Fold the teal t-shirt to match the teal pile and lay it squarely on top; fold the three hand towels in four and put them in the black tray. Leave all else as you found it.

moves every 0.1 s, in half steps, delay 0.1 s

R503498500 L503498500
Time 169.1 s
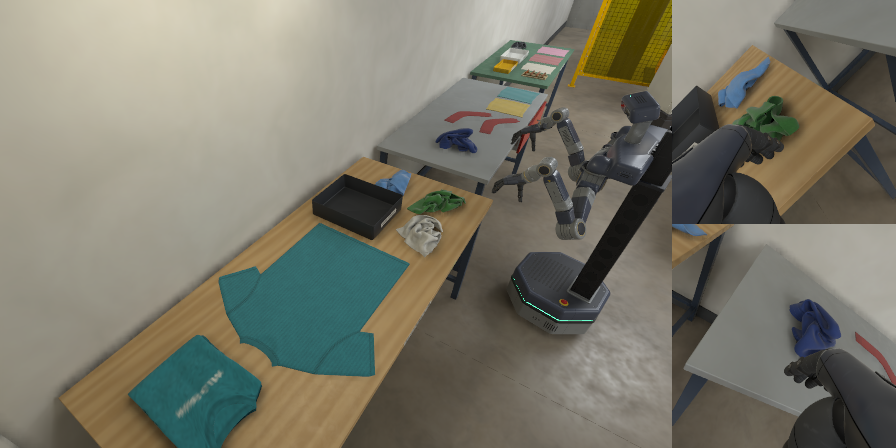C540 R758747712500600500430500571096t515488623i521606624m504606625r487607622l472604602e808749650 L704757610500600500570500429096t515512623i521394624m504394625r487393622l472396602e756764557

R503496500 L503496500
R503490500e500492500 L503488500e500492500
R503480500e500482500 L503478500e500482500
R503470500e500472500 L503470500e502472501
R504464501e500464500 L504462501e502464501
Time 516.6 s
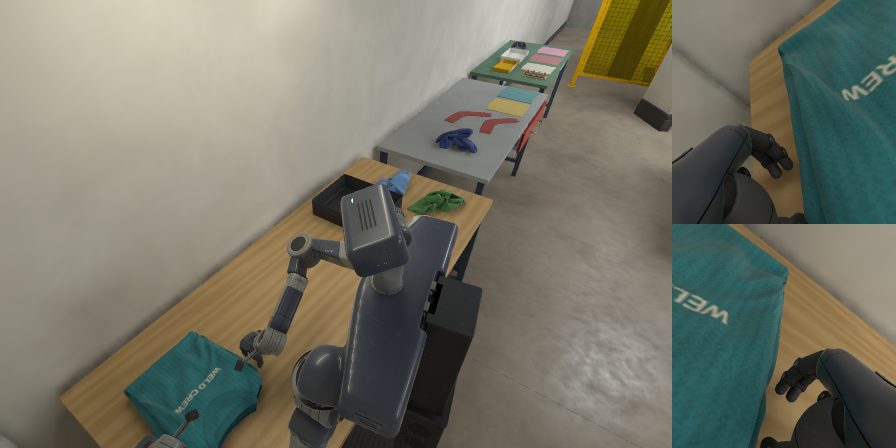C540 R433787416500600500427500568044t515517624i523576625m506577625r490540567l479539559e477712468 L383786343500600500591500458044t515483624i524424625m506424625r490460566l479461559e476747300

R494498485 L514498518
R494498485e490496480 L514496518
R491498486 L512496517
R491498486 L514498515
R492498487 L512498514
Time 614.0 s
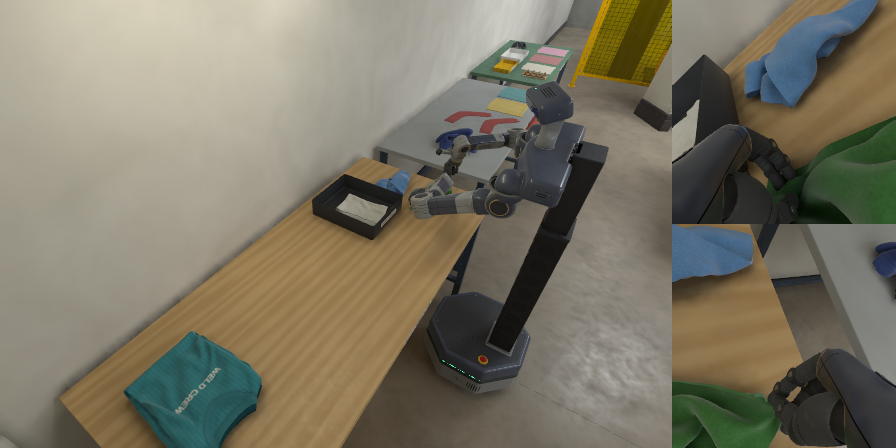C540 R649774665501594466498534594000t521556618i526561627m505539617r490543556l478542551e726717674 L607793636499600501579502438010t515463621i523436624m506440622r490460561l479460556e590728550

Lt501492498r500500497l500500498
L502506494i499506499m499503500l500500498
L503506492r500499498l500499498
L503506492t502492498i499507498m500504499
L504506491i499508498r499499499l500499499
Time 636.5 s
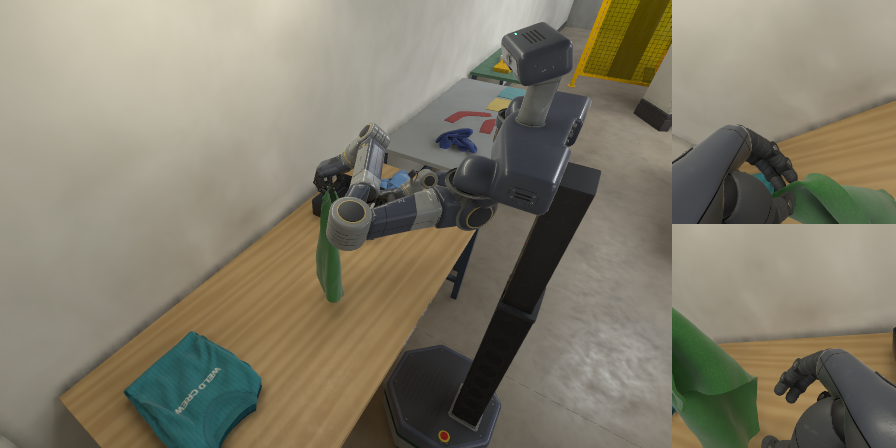C540 R539719524454558432417500556041t514519624i524575625m506575625r490540566l479539559e663696549 L497665488492600502597509476004t512460622i523440625m506442625r490457556l478458551e510630405

hold
hold
hold
hold
hold
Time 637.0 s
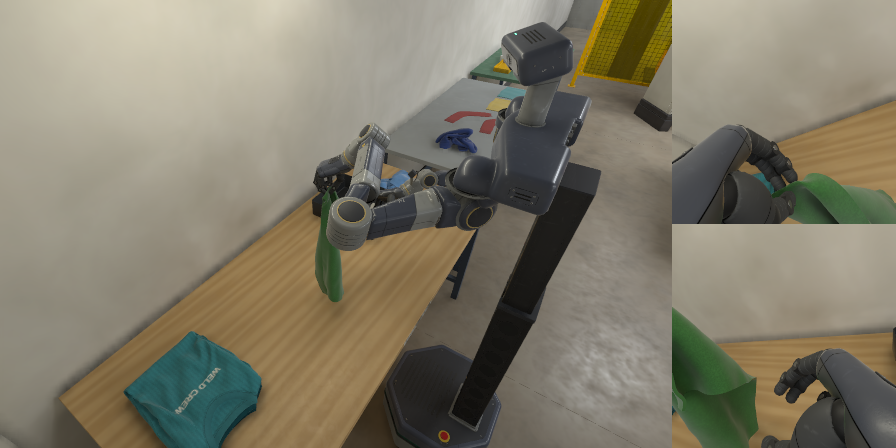C540 R539719524454558432417500556041t514519624i524575625m506575625r490540566l479539559e663696549 L497665488492600502597509476004t512460622i523440625m506442625r490457556l478458551e510630405

hold
hold
hold
hold
hold
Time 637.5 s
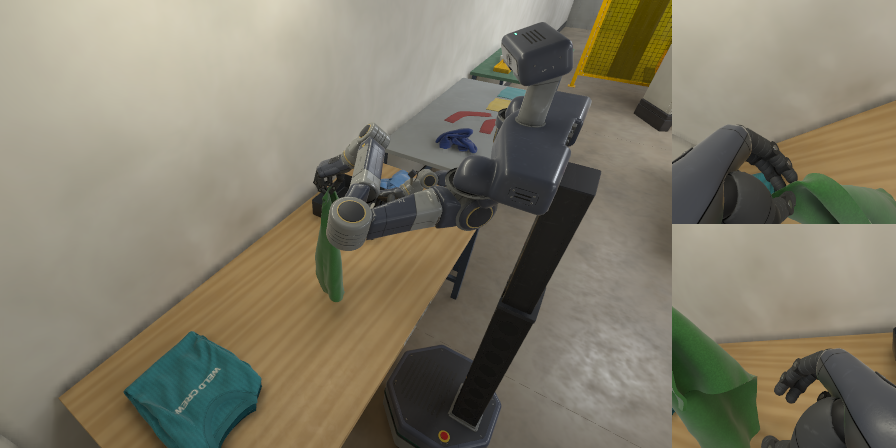C540 R539719524454558432417500556041t514519624i524575625m506575625r490540566l479539559e663696549 L497665488492600502597509476004t512460622i523440625m506442625r490457556l478458551e510630405

hold
hold
hold
hold
hold
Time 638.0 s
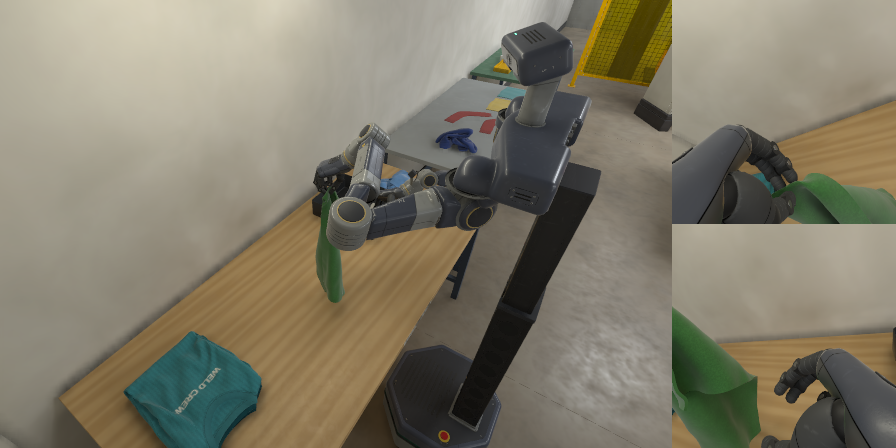C540 R539719524454558432417500556041t514519624i524575625m506575625r490540566l479539559e663696549 L497665488492600502597509476004t512460622i523440625m506442625r490457556l478458551e510630405

hold
hold
hold
hold
hold
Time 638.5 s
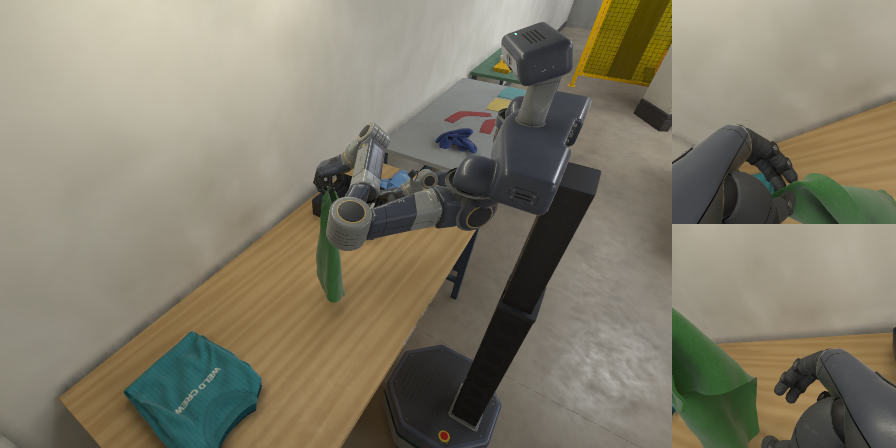C540 R539719524454558432417500556041t514519624i524575625m506575625r490540566l479539559e663696549 L497665488492600502597509476004t512460622i523440625m506442625r490457556l478458551e510630405

R504492488494506501500
R507484475489514502500t501500500i500499500m500499500
R505480466486518502500e511518446
R504480465484520501500t500501500m501500500e508514453 L504498498
R501484463483522500500m500499500e503514452
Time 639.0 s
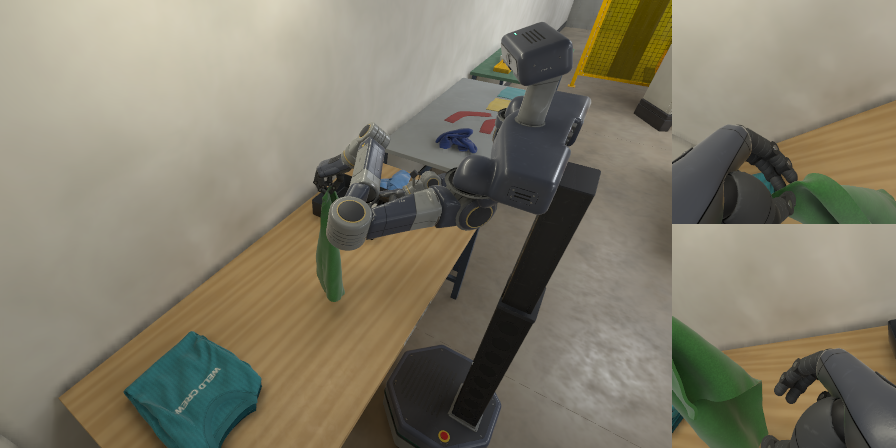C540 R539717521449553433421503562040t515519624i524575625m506575625r490540566l479539559e665699541 L497665488492600502597509476004t512460622i523440625m506442625r490457556l478458551e510630405

R498486463482524501500i500499500m500500501e501516453
R493486462482526501500t500505500i500497500m500498500r500501499l500501500e495512464
R491488466482524501500t500501500i500499500m500499500r500501500l500500501e488508483
R494492478489514502500e488502509
R500498490t500498500i500501500r500500501e489496527
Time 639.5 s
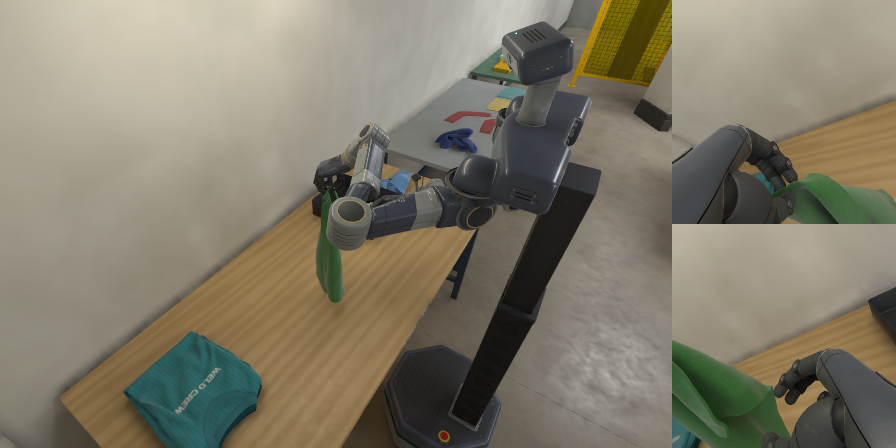C540 R537712510432541439439515578035t515522624i524572625m506573625r490540565l479539559e664702531 L497665488492600502597509476004t512460622i523440625m506442625r490457556l478458551e510630405

Re491492538
Re490490543
Re489488542
Re487486543
R503498500e483486545
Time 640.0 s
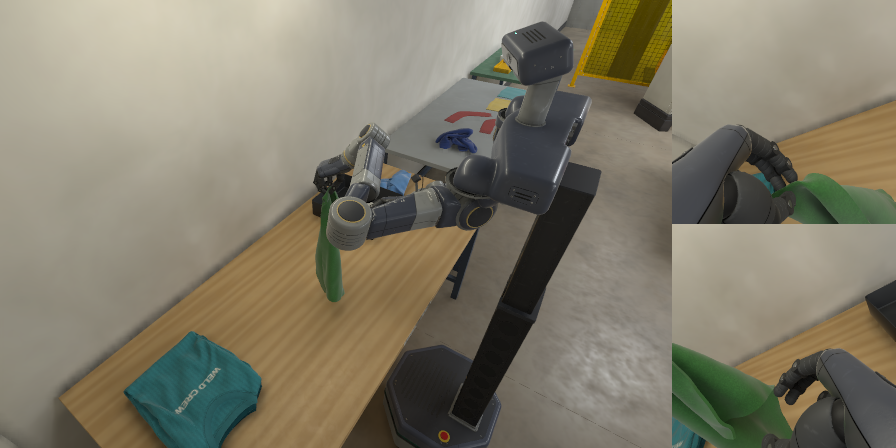C540 R536712509431540439440516578037t515520624i524573625m506573625r490540566l478539560e662700541 L497665488492600502597509476004t512460622i523440625m506442625r490457556l478458551e510630405

Re481484546
Re479480547
Re477478547
R501498496499504502500t500501500i500499500m500499500e475482539
R493498482492512501500e475506496
